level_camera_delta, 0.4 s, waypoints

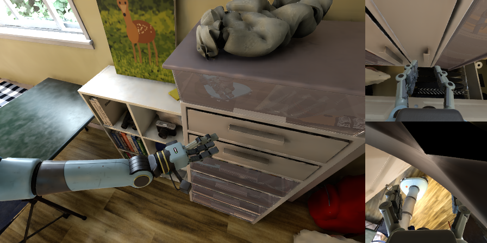R 304 349 -314, 0 100 0, 24 0 -97, 104. L 67 418 282, 93 1 38, 1 -100 1, 40. Camera 1448, -5 75 66, 100 7 0

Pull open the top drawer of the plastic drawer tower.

R500499500 L573500530500500500500
